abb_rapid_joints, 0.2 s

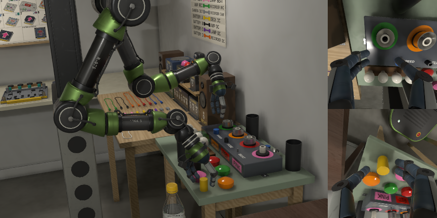R joints 0 -40 123 -34 -55 -104, 288 -255 42, 21 12 -97, -52 85 -1, 56, tips 0 -37 145, 12 36 146, -12 36 146. L joints 2 11 96 42 -106 98, 527 167 128, 0 0 -100, -3 -100 0, 57, tips 0 37 146, 12 -36 146, -12 -36 147. Torso joints 707. Base. Camera -149 -1471 713, 24 92 -30, 96 -27 -6
T_ROB_R: MoveAbsJ [0.3,-39.8,123.1,-33.9,-54.6,-103.7], vmax, fine, tool0;
T_ROB_R: g_MoveTo 55.7;
T_ROB_R: Set_thumb [0.0,-37.0,145.3];
T_ROB_R: Set_index [11.5,36.1,146.3];
T_ROB_R: Set_middle [-11.5,35.7,146.5];
T_ROB_L: MoveAbsJ [2.2,11.3,95.5,41.7,-105.5,98.2], vmax, fine, tool0;
T_ROB_L: g_MoveTo 56.6;
T_ROB_L: Set_thumb [0.0,37.5,145.5];
T_ROB_L: Set_index [11.5,-36.0,146.4];
T_ROB_L: Set_middle [-11.5,-36.4,146.5];
Set_torso [706.5];
Set_base [0.0,0.0,0.0];

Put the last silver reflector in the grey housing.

T_ROB_R: MoveAbsJ [0.6,-39.9,123.7,-33.6,-54.9,-104.2], vmax, fine, tool0;
T_ROB_R: g_MoveTo 57.4;
T_ROB_R: Set_thumb [0.0,-37.3,145.2];
T_ROB_R: Set_index [11.5,36.8,146.3];
T_ROB_R: Set_middle [-11.5,36.3,146.5];
T_ROB_L: g_MoveTo 57.2;
T_ROB_L: Set_thumb [0.0,37.7,145.6];
T_ROB_L: Set_index [11.5,-36.4,146.4];
T_ROB_L: Set_middle [-11.5,-35.9,146.5];
Set_base [-0.1,0.0,0.0];
